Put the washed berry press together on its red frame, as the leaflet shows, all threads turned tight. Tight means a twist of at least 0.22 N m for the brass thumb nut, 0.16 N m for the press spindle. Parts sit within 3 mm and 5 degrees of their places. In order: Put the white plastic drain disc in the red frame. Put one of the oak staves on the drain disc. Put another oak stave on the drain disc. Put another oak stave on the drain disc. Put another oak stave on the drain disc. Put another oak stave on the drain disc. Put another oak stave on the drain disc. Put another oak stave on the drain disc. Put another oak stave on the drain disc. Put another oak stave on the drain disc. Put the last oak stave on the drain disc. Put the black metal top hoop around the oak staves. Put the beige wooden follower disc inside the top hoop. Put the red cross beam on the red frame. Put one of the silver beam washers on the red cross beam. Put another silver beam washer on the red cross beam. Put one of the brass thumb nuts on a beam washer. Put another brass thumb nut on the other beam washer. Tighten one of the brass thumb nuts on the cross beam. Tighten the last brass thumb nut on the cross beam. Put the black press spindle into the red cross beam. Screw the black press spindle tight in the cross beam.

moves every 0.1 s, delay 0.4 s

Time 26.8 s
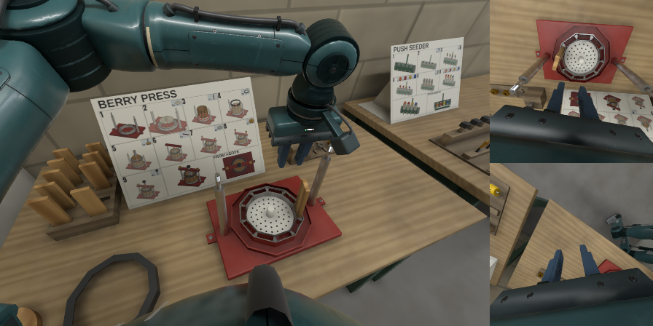C543 R631554326499600500462500407033e629520254 L519572329497599516403501476027e447512312 E505543

L438489508496475497500e449503480
L439489508496475497500e452505477
L438489508496475497500e455507474
L439489508496475496500e458508472
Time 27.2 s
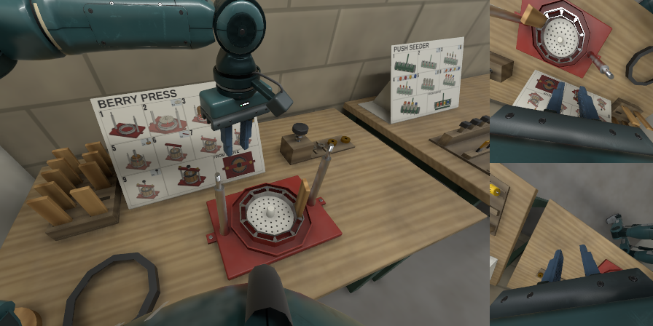C543 R631554326499600500462500408033e629520254 L492566332497600506419501442027e421510308 E505543

L440488509497475495500e463508471
L440488509498476495500
L439488509499476496500
L439488509499476496500
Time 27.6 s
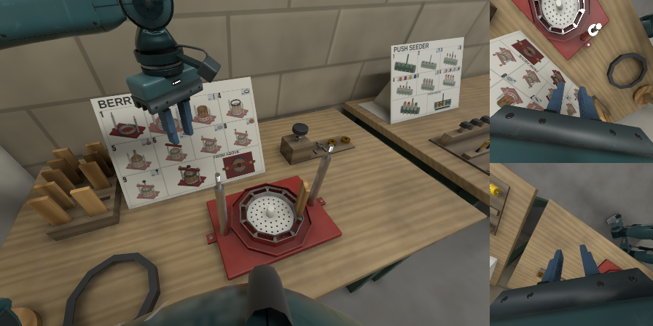C543 R631554326499600500462500408033e629520254 L464561335501600500447500415027e399512297 E505543

L440489510499476495500e481508476
L440493510500475495500e484507478
L442500510501476495500e486509481
L454522508501482496500
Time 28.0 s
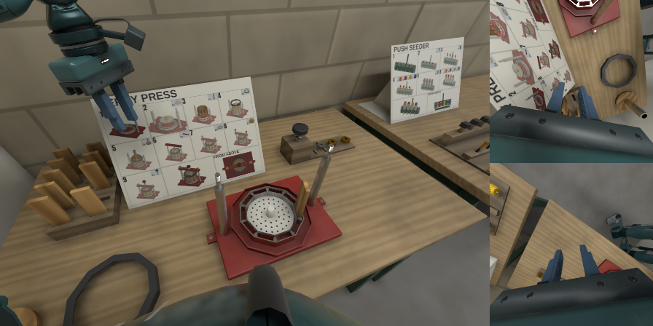C543 R631554326499600500462500408033e629520254 L437555339509600499482500402027e384517284 E505543

L469546506501487498500
L480559505500491499500
L487561503500495499500
L493559502501497500500
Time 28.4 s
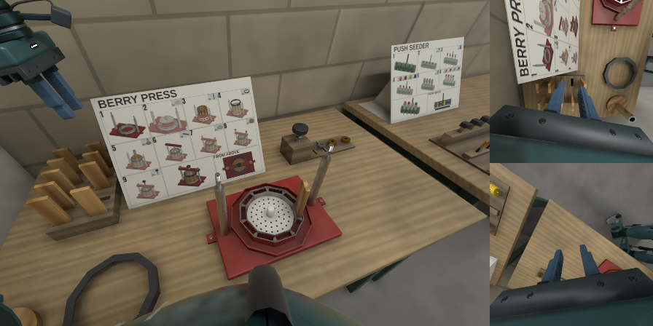C543 R631554326499600500462500408033e629520254 L410553343518598503520500402027e376521274 E505543

L497555501
L499542500e500505501
L500527500
L501512501
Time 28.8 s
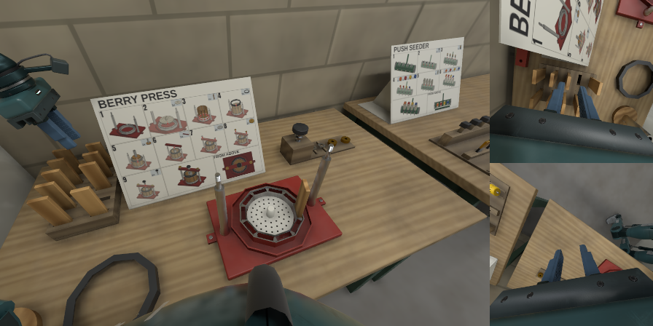C543 R631554326499600500462500408033e629520254 L400576345520598506534499406027e372530269 E505543

hold
hold
hold
L500500500500500500473
